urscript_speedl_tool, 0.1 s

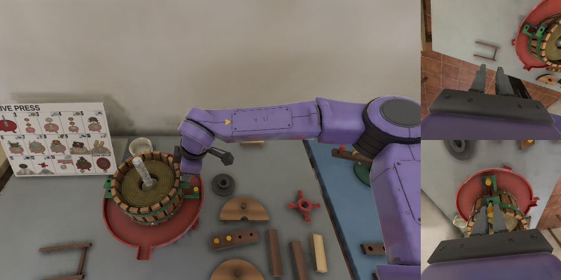R -71 525 285, -24 97 0, 0 0 -100, 15. L -461 392 145, 0 100 0, 99 0 17, 24. Base. Head 0 52. Camera 754, 0 79 62, 100 0 0

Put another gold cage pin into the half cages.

speedl(in_tool([0.004, 0.000, 0.020, 0.00, 0.00, 0.00]), a=5) # right
rq_move(254) # right
speedl(in_tool([0.000, 0.000, 0.000, 0.00, 0.00, 0.00]), a=5) # left
rq_move(189) # left
set_base([0.000, 0.000, 0.00])
set_head([0.00, 0.00])
